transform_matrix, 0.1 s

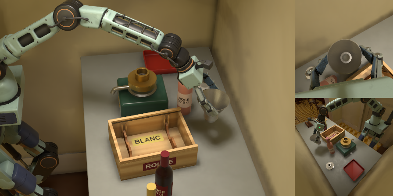R 810 -209 186, 58 -15 -80, -26 -97 -1, 114. Base. Camera 407 -1457 1373, 9 73 -67, 99 -12 1
matrix: 0.771 -0.255 0.583 0.810 -0.207 -0.967 -0.149 -0.209 0.602 -0.006 -0.798 0.186; gripper: 0.114
base: 0.000 0.000 0.000

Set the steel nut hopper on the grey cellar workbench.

matrix: 0.766 -0.254 0.591 0.827 -0.205 -0.967 -0.150 -0.212 0.610 -0.006 -0.793 0.140; gripper: 0.105
